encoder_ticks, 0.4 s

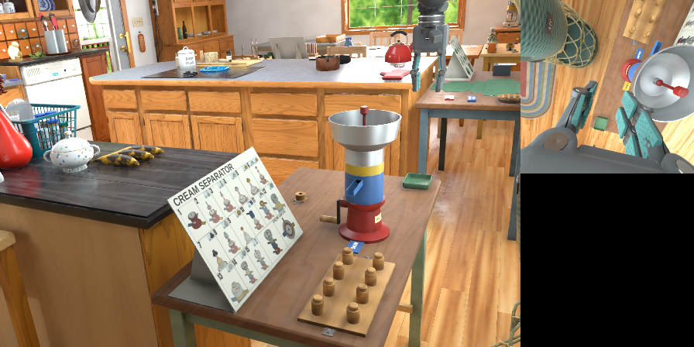R joints 155 43 65 128 -41 -83 -21, 434 -103 436, 1 0 -100, 100 4 1, 44. Torso joints 527. Base. Camera 206 1205 668, 47 -82 -34, -88 -48 -7
3808,2534,2786,3503,1580,1099,1808,44,527,0,0,2048

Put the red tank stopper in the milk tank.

3796,2545,2805,3510,1581,1086,1821,44,527,0,0,2048
